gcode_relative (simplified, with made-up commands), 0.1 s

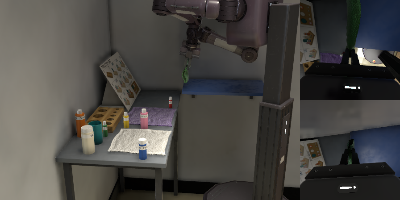R 524 -129 224, 25 -4 -97, -84 -51 -20, 10. L 416 37 225, 26 -4 -97, -84 -50 -20, 7. Base. Camera -713 1636 688, 63 -71 -32, -75 -66 -2

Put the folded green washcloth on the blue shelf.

T1 G91 G1 X1.6 Y-3.7 Z-3.1 A-0.8 B0.0 C0.3 S5.2
T2 G91 G1 X1.2 Y-3.4 Z-4.4 A-0.7 B0.2 C0.2 S4.7
